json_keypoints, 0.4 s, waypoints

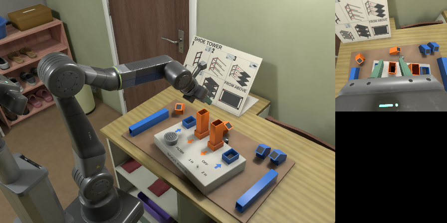R 498 -223 259, 62 -15 -77, -25 -97 -1, 43. Base. Camera -361 -626 956, 65 44 -62, 53 -85 -5
{"arm": {"points": [424.1, -204.1, 352.0, 505.9, -191.9, 259.5, 490.1, -253.3, 259.1]}, "base": [0.0, 0.0, 0.000]}

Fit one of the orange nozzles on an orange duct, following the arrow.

{"arm": {"points": [506.0, -274.2, 384.5, 568.0, -217.6, 291.2, 588.3, -288.1, 290.8]}}
